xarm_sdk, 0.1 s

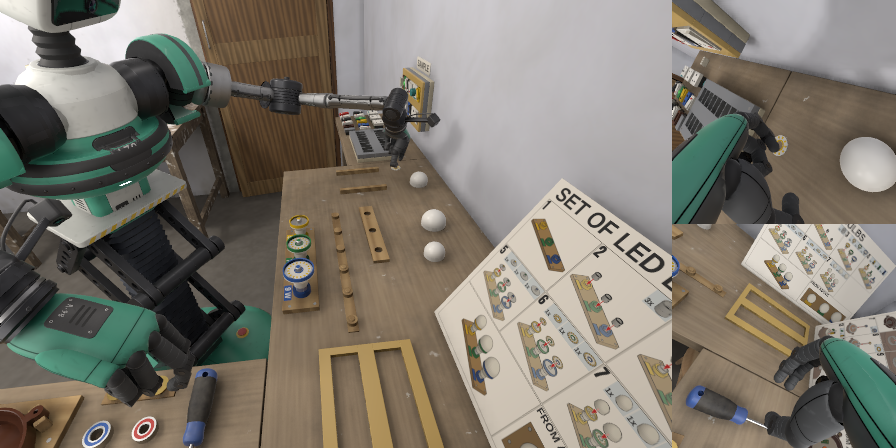R 506 -276 955, 1 0 -100, 89 45 1, 32, tips 15 23 124, 24 71 125, 6 70 125, -10 40 66, -22 39 59. L 516 555 841, -9 -13 -99, 8 -99 12, 30, tips 15 -16 107, 16 -79 108, 7 -44 74, -10 -40 66, -22 -39 59. Base. Camera 797 -351 1297, -40 71 -58, 89 46 -6
right.set_servo_cartesian([506.0, -276.0, 955.3, 179.3, 0.0, 116.5])
right.set_gripper_position(283)
right.move_thumb(14.9, 23.4, 124.2)
right.move_index(23.5, 70.5, 125.5)
right.move_middle(6.4, 70.3, 125.5)
right.move_ring(-9.9, 40.2, 65.7)
right.move_little(-21.6, 39.2, 59.5)
left.set_servo_cartesian([515.6, 554.7, 841.4, 173.0, 5.6, 3.9])
left.set_gripper_position(269)
left.move_thumb(15.4, -15.7, 107.4)
left.move_index(16.0, -78.5, 107.6)
left.move_middle(6.5, -43.6, 73.8)
left.move_ring(-9.6, -40.2, 66.1)
left.move_little(-21.6, -39.1, 59.5)
base.move(0.0, 0.0, 0.0)

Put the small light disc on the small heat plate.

right.set_gripper_position(285)
right.move_thumb(15.0, 23.2, 124.2)
right.move_index(23.5, 70.6, 125.0)
right.move_middle(6.4, 70.2, 125.5)
right.move_little(-21.4, 39.3, 59.5)
left.set_servo_cartesian([504.1, 580.7, 830.1, 176.5, 3.5, 12.2])
left.set_gripper_position(271)
left.move_thumb(15.9, -15.8, 107.4)
left.move_index(15.7, -78.6, 107.6)
left.move_middle(6.5, -43.6, 73.9)
left.move_ring(-9.6, -40.2, 66.2)
left.move_little(-21.5, -39.1, 59.5)
